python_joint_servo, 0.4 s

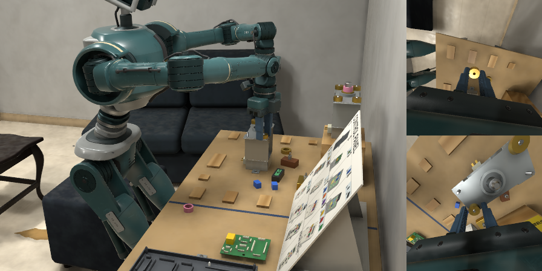R joints 100 24 -102 89 -81 83 88, 488 -80 137, 0 0 -100, 42 91 0, 33. L joints 92 51 -81 108 -86 100 -34, 437 224 186, -1 1 -100, 100 -2 -1, 22. Torso joints 379. Base. Camera 686 -1379 649, -27 89 -37, 96 28 -3
right.servo_j([1.743, 0.422, -1.774, 1.556, -1.409, 1.440, 1.539])
right.gripper.move(0.033)
left.servo_j([1.604, 0.895, -1.420, 1.876, -1.496, 1.744, -0.599])
left.gripper.move(0.022)
torso.move(0.379)
base.move(0.000, 0.000, 0.000)

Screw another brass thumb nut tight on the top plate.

right.servo_j([1.705, 0.428, -1.723, 1.553, -1.446, 1.474, 0.620])
left.gripper.move(0.000)
